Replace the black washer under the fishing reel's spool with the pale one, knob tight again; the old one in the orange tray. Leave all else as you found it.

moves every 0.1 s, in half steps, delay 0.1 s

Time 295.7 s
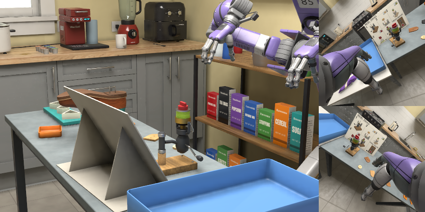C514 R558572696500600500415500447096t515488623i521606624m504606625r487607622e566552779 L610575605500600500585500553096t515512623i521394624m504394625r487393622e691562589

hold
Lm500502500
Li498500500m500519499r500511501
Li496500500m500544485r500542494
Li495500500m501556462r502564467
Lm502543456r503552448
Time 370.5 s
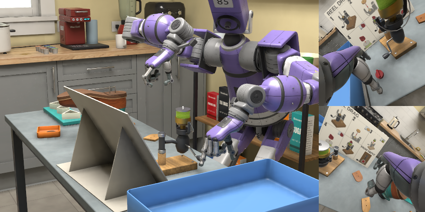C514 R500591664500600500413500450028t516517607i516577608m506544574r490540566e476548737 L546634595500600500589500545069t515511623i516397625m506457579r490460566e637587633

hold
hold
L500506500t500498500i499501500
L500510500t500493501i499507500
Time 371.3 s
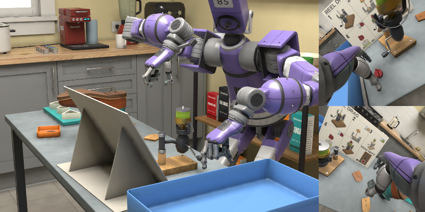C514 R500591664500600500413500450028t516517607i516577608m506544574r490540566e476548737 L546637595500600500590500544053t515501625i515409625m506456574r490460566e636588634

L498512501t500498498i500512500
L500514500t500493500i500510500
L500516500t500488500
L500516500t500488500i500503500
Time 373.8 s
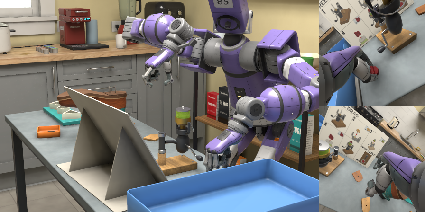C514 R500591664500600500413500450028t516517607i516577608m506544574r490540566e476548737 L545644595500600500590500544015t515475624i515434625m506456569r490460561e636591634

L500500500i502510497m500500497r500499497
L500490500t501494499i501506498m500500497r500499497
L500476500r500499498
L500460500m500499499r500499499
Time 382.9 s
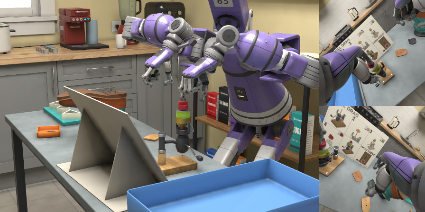C514 R500591664500600500413500451028t516517607i516577608m506544574r490540566e476547737 L529592624499600500595501532026t515480624i516422626m507457574r490459566e622572630

L496500471
L487502479500496500500i499500500
L486502487i498497500
L492502492i498495501
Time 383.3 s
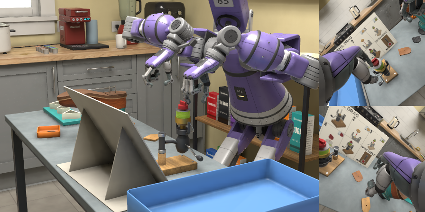C514 R500591664500600500413500450028t516517607i516577608m506544574r490540566e476547737 L529592618500600500594500534021t515480624i516432625m507457574r490459566e621572630

Li498494501
Li499493501
Li499493500
Li500493500
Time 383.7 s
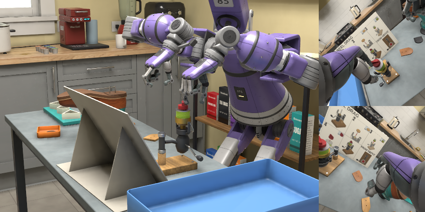C514 R500591664500600500413500450028t516517607i516577608m506544574r490540566e476547737 L528592618500600500594500535022t515480624i515430625m507457574r490459566e620572630

hold
Li500495500
L490500502i500496501e496492500
L480500504500498500500
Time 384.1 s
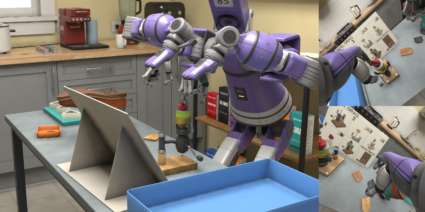C514 R500591664500600500413500450028t516517607i516577608m506544574r490540566e476547737 L528592618500600500594500535024t515480624i515425625m507457574r490459566e620572630

L476500510
L478500516500498500500
L488500523500498500500
L496500528500498500500i501499500
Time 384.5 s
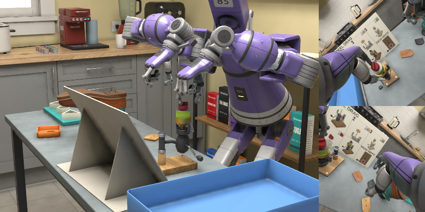C514 R500591663500600500413500450028t516517607i516577608m506544574r490540566e476547737 L524592619500600500593500536025t515480624i514423626m507457574r490459566e617571629

L505500526500498500500i501501500
L512500523500498500500i501503499
L519500514502498499500i501505499
L524500505502498499500i501506499
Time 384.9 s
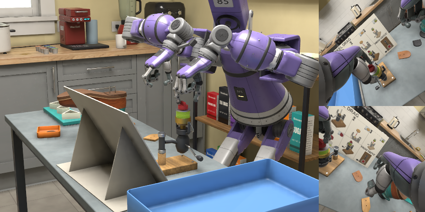C514 R500591664500600500413500451028t516517607i516577608m506544574r490540566e476547737 L525593624500600499593500538027t515480624i515420626m507457574r490459566e618571629

L524500494500498500500i501507500
L522500484500498500500i500508500
L514500477500498500500i500507500
L506500474500496500500i499505499
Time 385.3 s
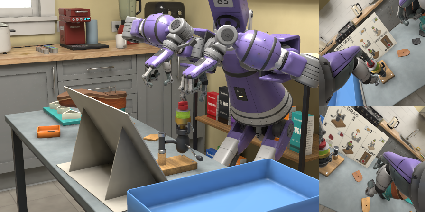C514 R500591664500600500413500450028t516517607i516577608m506544574r490540566e476547737 L529593624500600500592500539024t515480624i516425626m507457574r490459566e622571630

L495500474500496500500i499501500
L486500478i499499500
L481502486500498500500i499496500
L476502495500496500500i499495500
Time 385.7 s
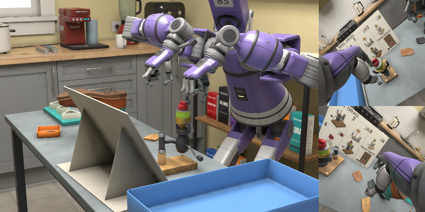C514 R500591664500600500413500450028t516517607i516577608m506544574r490540566e476547737 L529592619500600500591500541021t515480624i516432625m507457574r490459566e621572630

L476502506i499493501
L478500516500498500500i499492501
L482500525500498500500i499491501
L488502529500498500500i500492501
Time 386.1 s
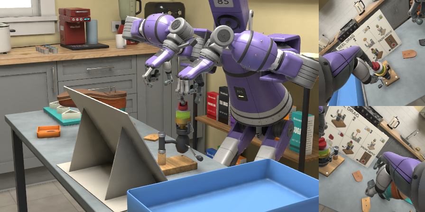C514 R500591663500600500413500450028t516517607i516577608m506544574r490540566e477547737 L525593619500600500590500543022t515480624i514429625m507457574r490459566e617571629

L500502530e500492500
L509500527500498500500
L518500516i501503500
L523500508500498500500i502506500
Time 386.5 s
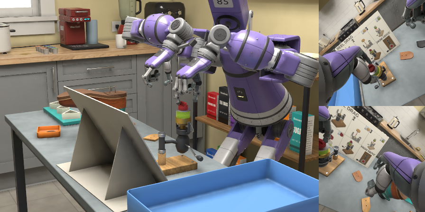C514 R500591664500600500413500450028t516517607i516577608m506544574r490540566e476548737 L524593625500600500589500545027t515480624i514419626m507457574r490459566e617570629

L523500499i501508500
L523500488500498500500i501509499
L517500480i500509499
L510500472500496500500i500507499
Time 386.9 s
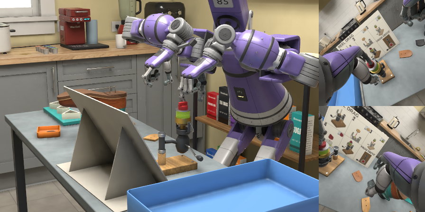C514 R500591664500600500413500451028t516517607i516577608m506544574r490540566e476547737 L529593625500600500589500546025t515480624i516423626m507457574r490459566e621571630

L499500472
L490500476500496500500i499500500
L485502485i498497500
L483502490i498495501
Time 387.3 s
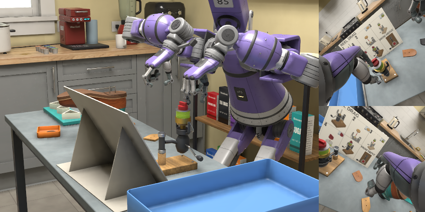C514 R500591664500600500413500450028t516517607i516577608m506544574r490540566e476547737 L529593620500600500588500548021t515480624i516432625m507457574r490459566e621571630

L483502496500498500500i498493501
L486500502i499492501
L485500506i499492501
L488500507i500493501
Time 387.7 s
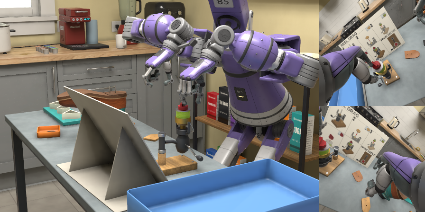C514 R500591664500600500413500450028t516517607i516577608m506544574r490540566e476547737 L526593619500600500587500549022t515480624i514430625m507457574r490459566e618571629

L492500506i500493501
L493500503500500500500i501493500
L494500502i501493500
hold
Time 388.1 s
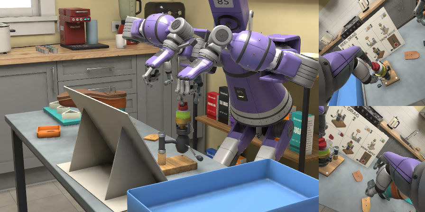C514 R500591663500600500413500450028t516517607i516577608m506544574r490540566e476547737 L525593619500600500587500550023t515480624i514427626m507457574r490459566e616571629

hold
L494498507
L491498510
L490498513i501497501
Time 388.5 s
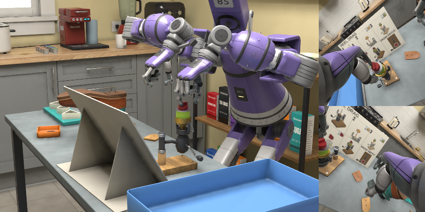C514 R500591664500600500413500450028t516517607i516577608m506544574r490540566e476547737 L524593619500600500587500550025t515480624i514424625m507457574r490459566e616571629

L491498515
hold
L493500509i502499500
Li503500500
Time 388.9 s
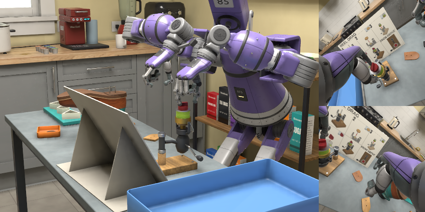C514 R500591663500600500413500450028t516517607i516577608m506544574r490540566e476547737 L524593620500600500586500550025t515480624i514423626m507457574r490459566e615571629

Li503501500
L497498508t500504500i503497500
L502498499t500509500i503491500
L508496492t500515500i504484499
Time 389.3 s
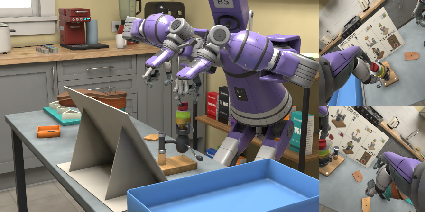C514 R500591663500600500413500450028t516517607i516577608m506544574r490540566e476547737 L524593620500600500586500551026t515481624i514423626m507457574r490459566e615571629

L506482493t500517500i503478498
L505468496i500487499
L505456496i497497500e496472502
L509452492i497504501
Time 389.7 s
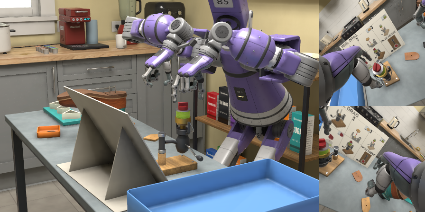C514 R500591664500600500413500451028t516517607i516577608m506544574r490540566e476547737 L525589619500600500587500549054t515498624i518402624m507457574r490459566e616570629

L521460478
L535474466
L548484454
L557488445
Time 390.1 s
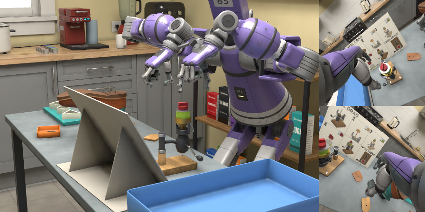C514 R500591664500600500413500450028t516517607i516577608m506544574r490540566e476547737 L529581615500600500587500549054t515501624i515406625m507457574r490459566e618565630

L558492443
L552492448
L541492459
L530494472
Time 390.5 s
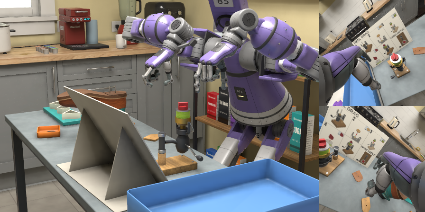C514 R500591664500600500413500450028t516517607i516577608m506544574r490540566e476547737 L542579603500600500587500549054t515501624i515406625m507457574r490459566e626566630

L515498485
hold
hold
hold
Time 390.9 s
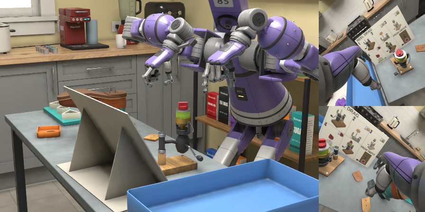C514 R500591664500600500413500451028t516517607i516577608m506544574r490540566e476547737 L546578599500600500587500549054t515501624i515406625m507457574r490459566e629566631

hold
hold
hold
hold
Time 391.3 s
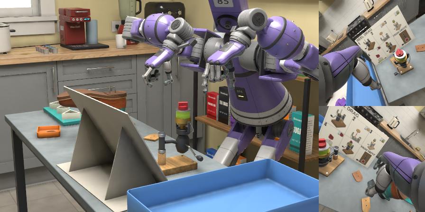C514 R500591664500600500413500450028t516517607i516577608m506544574r490540566e476547737 L546578599500600500587500549054t515501624i515406625m507457574r490459566e628566631

hold
hold
hold
hold
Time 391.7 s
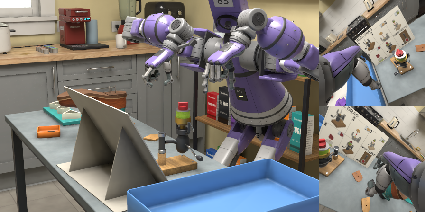C514 R500591664500600500413500450028t516517607i516577608m506544574r490540566e476547737 L546578599500600500587500549054t515501624i515406625m507457574r490459566e628566631

done
